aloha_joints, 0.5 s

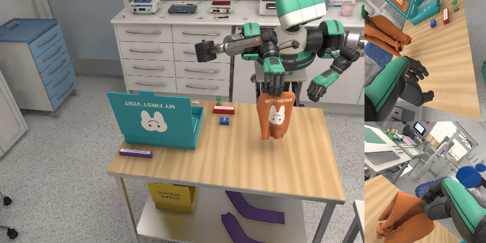R joints 114 52 -73 111 59 -79 55, 599 -154 1081, 32 2 -95, 95 5 32, 0, tips 14 45 122, 19 60 126, 4 58 126, -13 51 122, -28 54 110. L joints 111 62 -84 129 101 -61 0, 412 74 938, -1 0 -100, -37 93 1, 37, tips 14 -21 124, 21 -73 125, 4 -73 125, -13 -74 122, -28 -76 109. Torso joints 157. Base. Camera 1619 -419 1739, -78 -9 -62, -7 100 -6
[1.934, 1.085, -1.465, 2.255, 1.758, -1.061, -0.003, 0.39, 0.014, -0.021, 0.124, 0.021, -0.073, 0.125, 0.004, -0.073, 0.125, -0.013, -0.074, 0.122, -0.028, -0.076, 0.109, 1.988, 0.913, -1.268, 1.941, 1.036, -1.385, 0.967, 0.00, 0.014, 0.045, 0.122, 0.019, 0.060, 0.126, 0.004, 0.058, 0.126, -0.013, 0.051, 0.122, -0.028, 0.054, 0.110, 0.157, 0.000, 0.000, 0.000]

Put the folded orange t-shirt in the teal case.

[1.936, 1.077, -1.466, 2.253, 1.754, -1.062, 0.005, 0.39, 0.015, -0.021, 0.124, 0.021, -0.073, 0.125, 0.004, -0.073, 0.125, -0.013, -0.074, 0.122, -0.027, -0.076, 0.109, 1.986, 0.919, -1.266, 1.944, 1.038, -1.387, 0.975, 0.00, 0.018, 0.064, 0.113, 0.020, 0.042, 0.119, 0.004, 0.049, 0.122, -0.013, 0.051, 0.122, -0.028, 0.054, 0.110, 0.157, -0.003, -0.032, -0.013]
